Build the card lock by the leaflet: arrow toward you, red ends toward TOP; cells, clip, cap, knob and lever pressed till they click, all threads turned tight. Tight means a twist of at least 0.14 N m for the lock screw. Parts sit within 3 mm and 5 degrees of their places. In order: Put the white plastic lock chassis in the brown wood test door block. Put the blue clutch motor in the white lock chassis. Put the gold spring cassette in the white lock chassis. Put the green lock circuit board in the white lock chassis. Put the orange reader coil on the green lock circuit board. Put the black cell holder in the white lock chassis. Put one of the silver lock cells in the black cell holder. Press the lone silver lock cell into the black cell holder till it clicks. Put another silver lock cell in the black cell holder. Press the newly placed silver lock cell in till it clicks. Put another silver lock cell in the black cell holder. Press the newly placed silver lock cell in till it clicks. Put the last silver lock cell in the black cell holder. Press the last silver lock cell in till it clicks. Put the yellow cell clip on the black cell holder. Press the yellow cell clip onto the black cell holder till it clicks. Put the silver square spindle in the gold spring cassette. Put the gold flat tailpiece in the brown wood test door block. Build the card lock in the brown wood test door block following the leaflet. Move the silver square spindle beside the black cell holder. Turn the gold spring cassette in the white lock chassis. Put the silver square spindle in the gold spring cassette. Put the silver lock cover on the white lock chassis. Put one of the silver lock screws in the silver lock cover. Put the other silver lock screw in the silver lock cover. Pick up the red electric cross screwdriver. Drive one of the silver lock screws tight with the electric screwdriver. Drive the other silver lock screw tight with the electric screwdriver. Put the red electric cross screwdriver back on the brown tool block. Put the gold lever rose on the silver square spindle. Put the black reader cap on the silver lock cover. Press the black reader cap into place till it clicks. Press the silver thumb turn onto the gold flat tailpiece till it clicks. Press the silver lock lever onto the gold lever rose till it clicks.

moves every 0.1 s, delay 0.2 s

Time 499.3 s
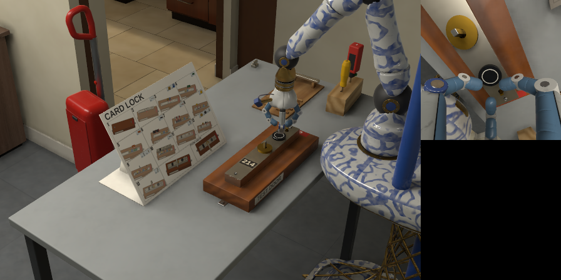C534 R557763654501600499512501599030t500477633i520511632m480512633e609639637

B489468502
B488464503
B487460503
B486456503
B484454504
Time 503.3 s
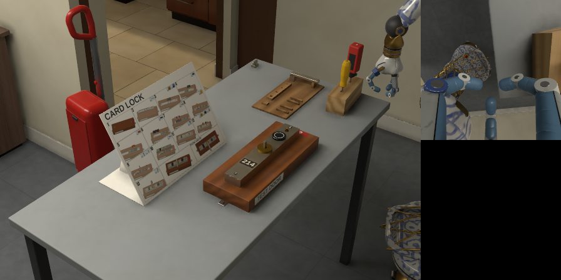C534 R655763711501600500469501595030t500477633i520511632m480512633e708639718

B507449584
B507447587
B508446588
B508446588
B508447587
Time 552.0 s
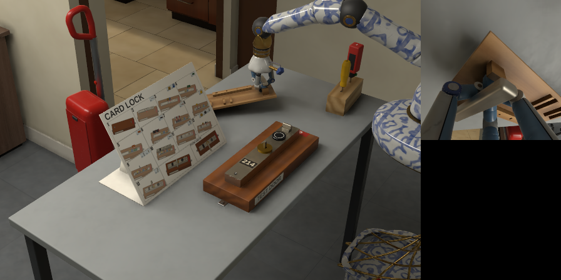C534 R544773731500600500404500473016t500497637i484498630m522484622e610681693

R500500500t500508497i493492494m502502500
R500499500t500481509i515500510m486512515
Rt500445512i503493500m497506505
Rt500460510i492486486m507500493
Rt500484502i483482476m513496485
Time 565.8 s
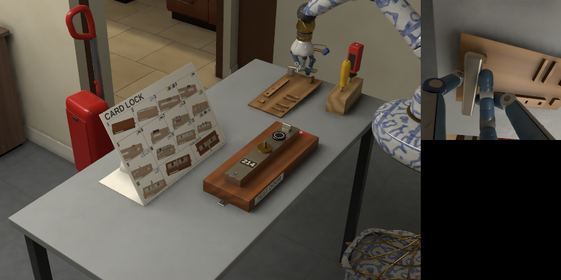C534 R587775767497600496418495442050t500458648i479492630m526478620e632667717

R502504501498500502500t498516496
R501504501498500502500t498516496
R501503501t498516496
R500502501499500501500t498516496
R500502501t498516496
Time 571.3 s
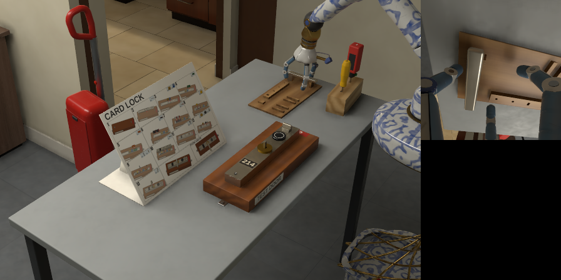C534 R588779766489599504418494443096t500442647i548528647m452527647e635664715

R499488502499496498500t500507500i493496500m507496500
R499489502499495498500t500511500i489494500m510494500
R498490505500495498500i490494500m510494500
R497492507500495498500t500510500i490494500m510494500
R496494509499494497500t500512500i490494500m510494500
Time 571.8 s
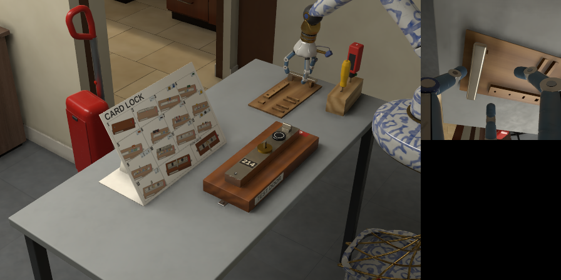C534 R587773767491600503422495437075t500453647i539523647m461523647e635663714

R496496510499493497500t500512500i490494500m511494500
R495498510500493498500t500509500i494497500m506497500
R494500510500494498500t500509498i489494497m511493497
R494500510500494497500t500503500i498499500m502499500
R494500510500494497500t500507498i493496498m507496498
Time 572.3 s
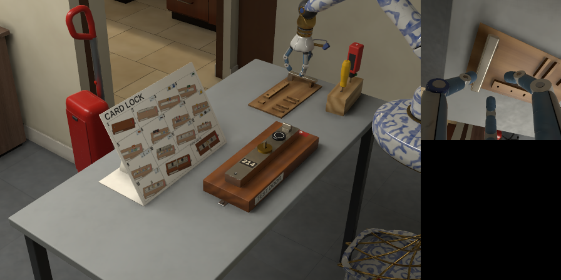C534 R585771771495600501429497429048t500467647i528516647m473516647e633667717

R495500510500494498500t500516494i482490492m518490492
R495500510500495498500t500504499i496497499m504497499
R496502509500496499500t500495502i506503503m494503503
R496503507500498499500m488507505
hold
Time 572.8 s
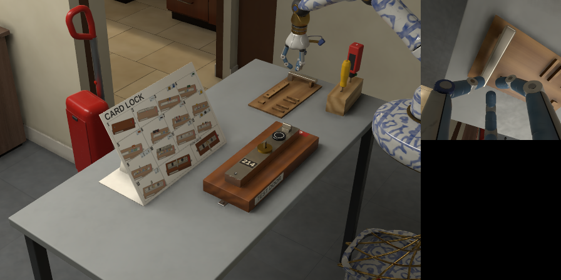C534 R582771777500600500437500423020t500479644i515509642m485508643e630674721

hold
hold
hold
hold
R501505500500498501500
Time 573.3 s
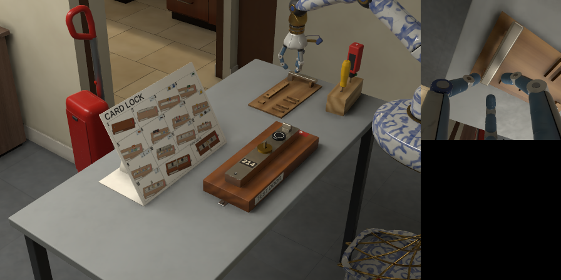C534 R582772778500600500437500422041t500472646i524514647m475514647e630675721

R502510499499497501500
R503513498
R502513498500498500500
R501513499
R500512500
R500507500
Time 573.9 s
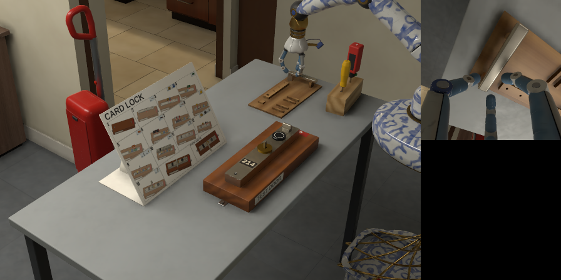C534 R583777777500600500440500420041t500472646i524514647m475514647e630677723

hold
hold
Rt500503500i497498500m502499500
Rt500505500i495497500m504498500
hold
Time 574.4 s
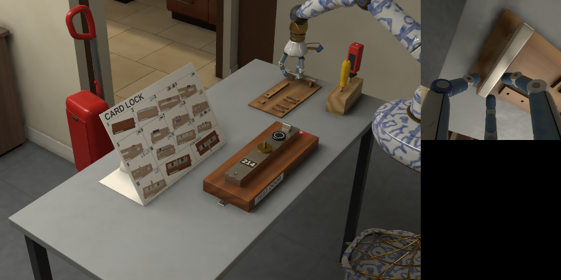C534 R583780777500600500441500420040t500472646i524514647m475514647e630678723

Rt500505500i495497500m504498500
Rt500505500i495497500m504497500
Rt500499500i495497500m504497500
Rt500499500i494496499m504497500
Ri494496499m500500499
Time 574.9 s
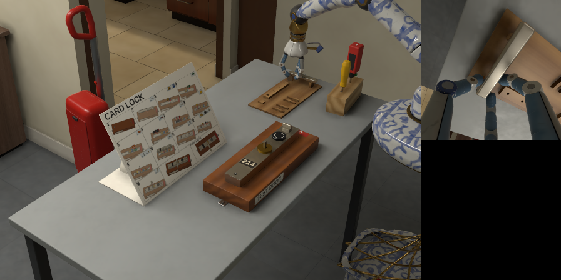C534 R583780777500600500440500420029t500477647i518511648m481511647e630677723

Ri494496499m499501500
Ri494496499
Ri494495499
Ri494495499
Ri494494499
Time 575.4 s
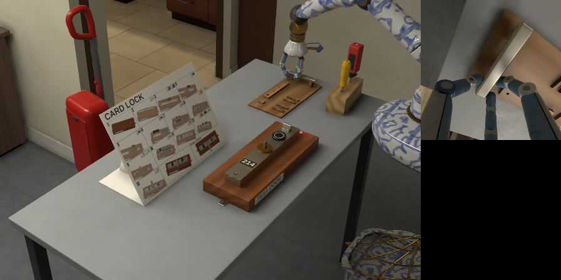C534 R583780777500600500441500420026t500475647i513509648m481511647e630677723

Ri493494499
Ri493494498
Rt500509497i490492493m508495496
Rt500521490i477484481m523487486
Rt500532483i468477468m533481475
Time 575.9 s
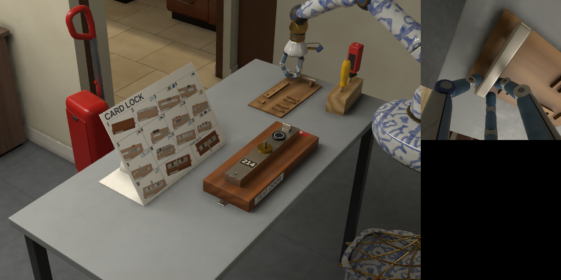C534 R583780777500600500441500420019t500475647i506508647m485509645e630677723

Rt500533480i469476466m528483477
R500498500i472476470m526483478
R500497500t500532481i473476470
R500496500
R500495500
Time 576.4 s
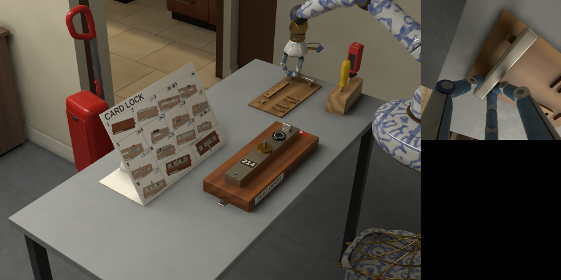C534 R583780777500600500441500420013t500477646i501508644m491508642e630677723

R500493500
R500493500i474475471
R500495500
hold
hold
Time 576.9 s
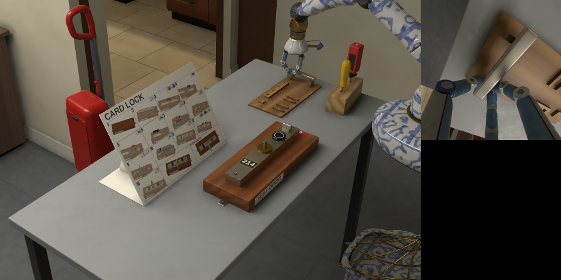C534 R583777777500600500441500420012t500477646i501508644m491507642e630676722

R501499500i475474471
hold
R500501500500499499500
R499503499501498498500
R499505499503497498500
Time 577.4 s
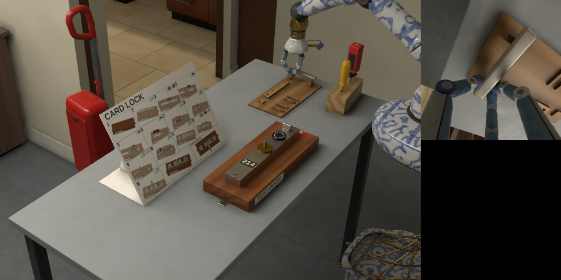C534 R583777777500600500441500419012t500477646i501508644m491507642e630676722

R500505499504497498500
R500505499503497498500i476473472
R500505500502497498500t500525487i478480479m520486485
R500503500t500509497i493492495m507495496
R500501500501500499500t500499500i501500500m499500500
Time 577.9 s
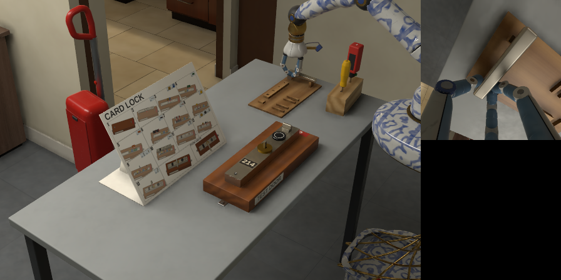C534 R583780777503600505445506416012t500477646i501508645m491507642e628677721

Rt500499500i501500500m499501500
Rt500499499i501500499m499501500
Rt500499499i502500499m498501500
Rt500495500i507502500m494503501
Rt500492500i518506501m490504503
Ri524509501m490504503
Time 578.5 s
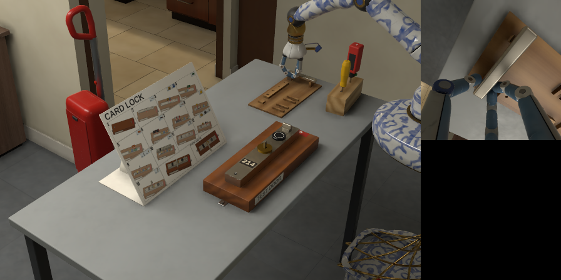C534 R583780777504600505446507416019t500473646i504510645m488509643e627678720

Rt500498500i517504501m492503502
Rt500503500i508501501m495502501
Rt500505500
Rm498501501
Ri499499500
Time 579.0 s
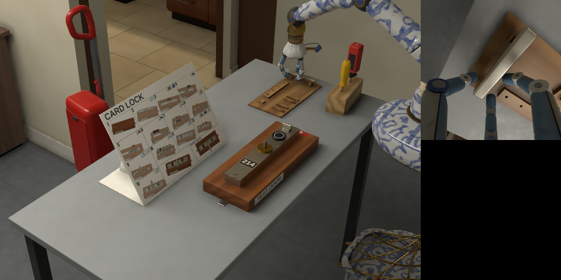C534 R583780777504600505446507416042t500469646i526515646m477514646e627678720

hold
R500498500498502501500
R500497501496505503500
R501497502496507504500
R501498502496507504500
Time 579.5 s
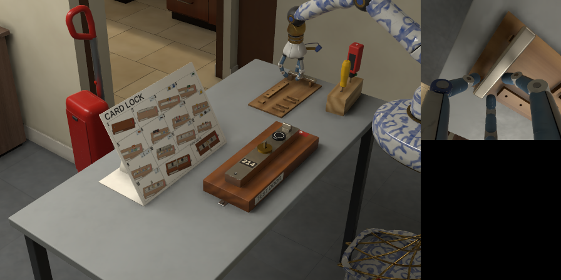C534 R582780777503600503443504418041t500471646i525514646m476514647e628678722

R500498501
hold
hold
R500500500
hold
R500501500500501500500
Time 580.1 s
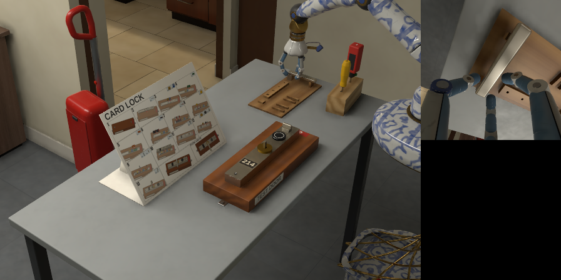C534 R582779778499600499438499422041t500471646i525514646m476514647e630678723

Rt500502500i498499500m502499500
R500500500500501500500t500504500i496498500m504497500
R500500500t500504500i496498500
Rt500504500i496498500m504497500
Rt500504500i496497500m504498500
Rt500499500i496497500m504498500
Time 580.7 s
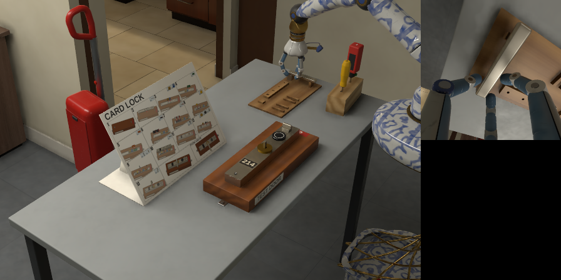C534 R582780778499600499437499423034t500475646i521513646m479512647e630678723

Rt500499500i496497500m505497500
Ri498499500m505497500
Ri501500500m505497500
Rm505496499
Rm506496499
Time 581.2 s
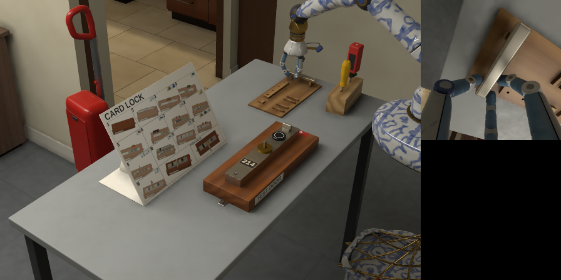C534 R582780778499600499437499423027t500475647i517510647m484510647e630678723

Rm506496499
Rm506496499
Rm506495499
Rm506495499
Rm506494499
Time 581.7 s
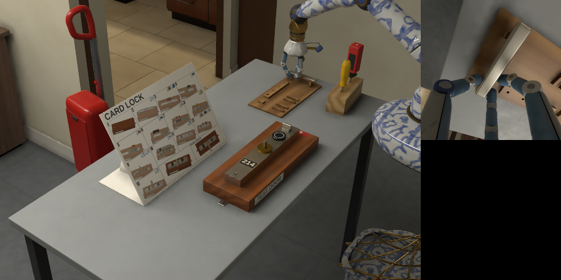C534 R582780778499600499437499423025t500474647i519510647m489509648e630678723

Rt500502499i498499499m503496497
Rt500508497i492495496m509492493
Rt500513495i485492493m515489489
Rt500516494i484491491m518487487
Ri489493494m515487489
